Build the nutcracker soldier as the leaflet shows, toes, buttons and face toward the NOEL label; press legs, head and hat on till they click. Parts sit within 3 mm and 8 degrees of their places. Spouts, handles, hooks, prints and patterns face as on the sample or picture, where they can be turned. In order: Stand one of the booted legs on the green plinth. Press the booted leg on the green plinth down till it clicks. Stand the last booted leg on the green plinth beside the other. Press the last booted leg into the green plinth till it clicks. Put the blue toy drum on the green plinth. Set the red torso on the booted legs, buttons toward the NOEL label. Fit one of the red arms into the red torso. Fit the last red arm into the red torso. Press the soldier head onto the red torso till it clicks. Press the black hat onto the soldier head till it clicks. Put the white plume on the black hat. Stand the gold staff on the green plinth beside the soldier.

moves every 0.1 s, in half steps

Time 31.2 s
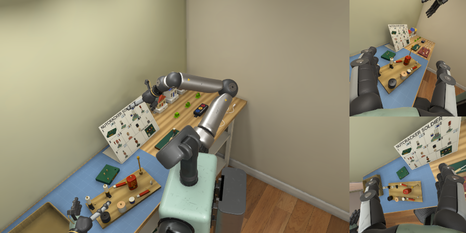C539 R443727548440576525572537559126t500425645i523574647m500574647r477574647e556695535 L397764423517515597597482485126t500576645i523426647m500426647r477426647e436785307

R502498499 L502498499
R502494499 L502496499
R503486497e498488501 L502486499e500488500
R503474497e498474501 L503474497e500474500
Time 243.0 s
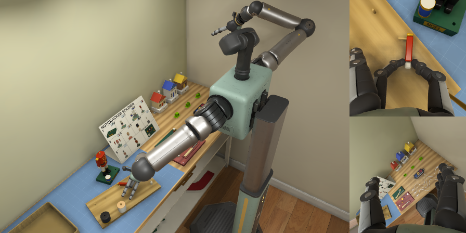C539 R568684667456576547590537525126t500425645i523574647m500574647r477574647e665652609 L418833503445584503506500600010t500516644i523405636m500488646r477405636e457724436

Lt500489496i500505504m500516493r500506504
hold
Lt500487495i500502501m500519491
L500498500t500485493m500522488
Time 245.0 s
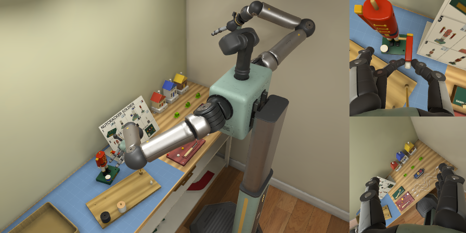C539 R568683667456576547590537525126t500425645i523574647m500574647r477574647e665652608 L407799531448584519536501593011t500516645i523422645m500487646r477415642e450715444

hold
L501498497
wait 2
L490490502
L477482507502502499500
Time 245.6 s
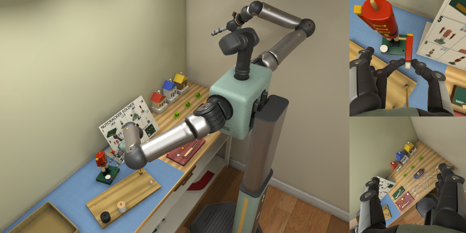C539 R568683667456576547590537525126t500425645i523574647m500574647r477574647e665652608 L406799531448583519536501593011t500516645i523422645m500487646r477415642e449715444

L466476512
L463474509
L471478503
L482488494
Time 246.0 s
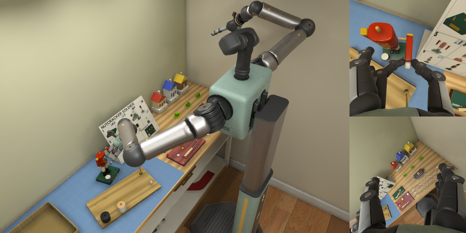C539 R567684667456576547590537525126t500425645i523574647m500574647r477574647e665652608 L399794534449584520537500593011t500516645i523422645m500487646r477415642e448713446

L492496492
hold
hold
hold
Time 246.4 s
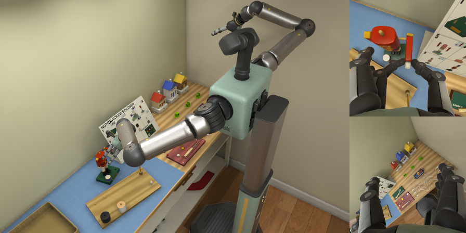C539 R568683667456576547590537525126t500425645i523574647m500574647r477574647e665652608 L398794533449584520537500593011t500516645i523422645m500487646r477415642e448713446

L501498497502498499500
L498496496502496499500
L498496494
L500498494
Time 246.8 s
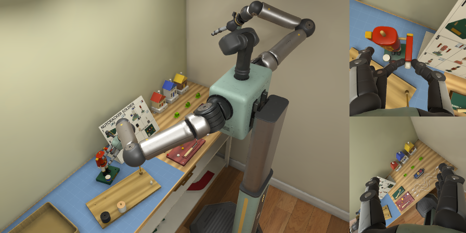C539 R568684667456576547590537525126t500425645i523574647m500574647r477574647e665652608 L397793532449584520535499594011t500516645i523422645m500487646r477415642e448712445

L499498492
L500500494502500504500
L500508496505500517500
L501518497511500532500e516510470
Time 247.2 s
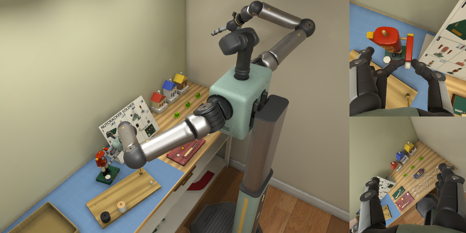C539 R568684667456576547590537525126t500425645i523574647m500574647r477574647e665652608 L397795532442578522535500594011t500516645i523422645m500487646r477415642e449713443

L502516495510498530500t500492497m500512495
L501506493506498515500t500490496m500515493
L502494499500500494500t500492497m500512495
L499482503490502472500t500493498m500511496e478474531
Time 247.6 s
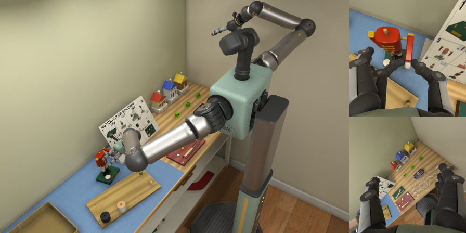C539 R568683667456576547590537525126t500425645i523574647m500574647r477574647e665652608 L397796531436573524535500594010t500516644i523422645m500487646r477415642e451714440

L496474502485502459500t500492497m500513494e469464552
L494470500483500453500t500490496m500516493e470472564
L497474499484498457500t500488495m500518491
L501482497492498475500t500486494m500520490
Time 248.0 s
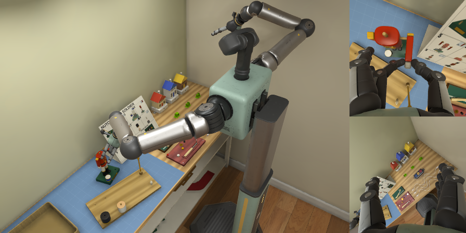C539 R567684667456576547590537524126t500425645i523574647m500574647r477574647e665652608 L396791532462591515535499594010t500516644i523422645m500488646r477414642e445708451

L503498497500500500500t500487495
L506514493508500525500t500492497i500501501m500512495
L508522492513500542500t500493497
L508524494517500547500t500491497m500514494
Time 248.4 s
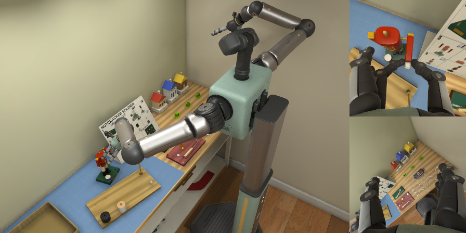C539 R568683667456576547590537525126t500425645i523574647m500574647r477574647e665652608 L397794531447582520535500594010t500516644i523422645m500488646r477414642e447710446

L506524498516500543500t500489496m500517493
L503514497511498526500t500487495m500519491
L501502497503498507500t500486494m500522489
L498488501496500484500t500488495m500520491e489484520
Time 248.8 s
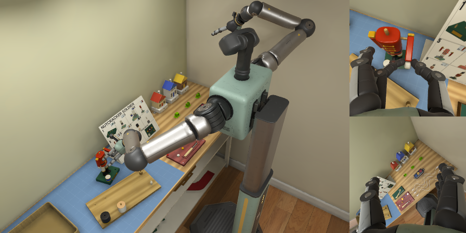C539 R568684667456576547590537524126t500425645i523574647m500574647r477574647e665652608 L397796531436573524535500594010t500515644i523423646m500488646r477414642e450713440

L498478501488502466500t500492497m500513494
L496470500483500455500t500490496m500516493
L495470498482500451500t500489496m500518492
L497476499487500464500t500487495m500521490
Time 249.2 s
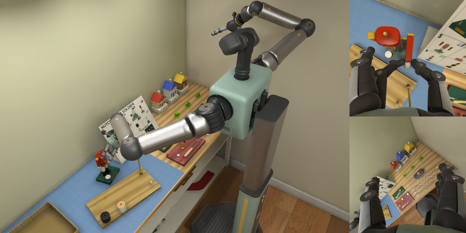C539 R568684667456576547590537525126t500425645i523574647m500574647r477574647e665652608 L396791531462591515535500593010t500515644i523423646m500488646r477414642e446708450

Lt500485494m500523489
L505506496504500514500t500489496m500518492
L508520494513500536500t500494498m500511496
L508524494517498545500t500492497m500513494e521516446
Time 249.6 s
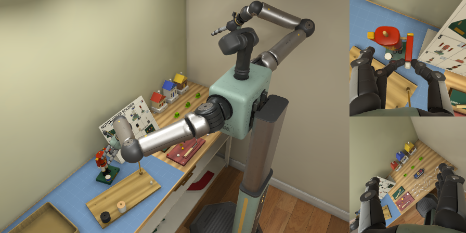C539 R568684667456576547590537525126t500425645i523574647m500574647r477574647e665652608 L397794531450585519535500594010t500515645i523423646m500487646r477414642e447709447

L507524495517498545500t500490496m500516493e520516455
L503518497513500536500t500488495m500519491
Lt500487494m500521490
L500494500500500496500t500485493m500523488
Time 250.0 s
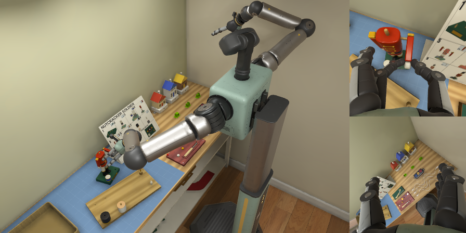C539 R568683667456576547590537524126t500425645i523574647m500574647r477574647e665652608 L397796531435572524535500594010t500515644i523423646m500487646r477414642e450711441

L498482501493500473500t500490496m500516493e485480526
L499478498488500466500t500492497m500515494
L500484496492500480500t500490496m500517492
L503494497497500493500t500488495m500520491
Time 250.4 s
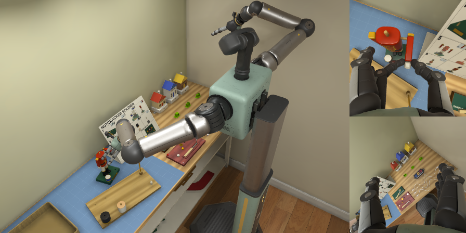C539 R567684667456576547590537525126t500425645i523574647m500574647r477574647e665652608 L397794531448583520535500594010t500515644i523423646m500487646r477414642e447708445

Lt500492497m500514494
Lt500494498m500511496
hold
hold
L502498499500496500500
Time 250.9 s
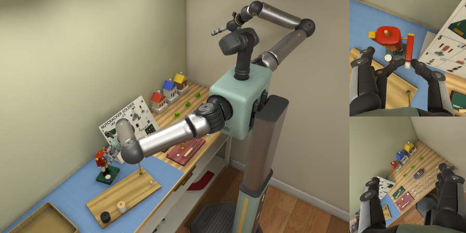C539 R568683667456576547590537525126t500425645i523574647m500574647r477574647e665652608 L397793531449584520535500594011t500516645i523423646m500487646r477414642e447708445

L502500499501494502500
L502508499506496515500
L502520499511496532500
L504516494511496532500t500493497m500513494
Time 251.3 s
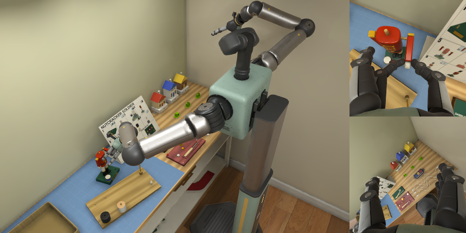C539 R568684667456576547590537525126t500425645i523574647m500574647r477574647e665652608 L397796532439577521532499595011t500516645i523423646m500487646r477414642e448710443

L503506492t500491496i500499499m500515493
L499494498499500492500t500493497m500513494e494490511
L498482501490500472500t500491497m500515494e483478531
L496472502485500459500t500488495m500519491
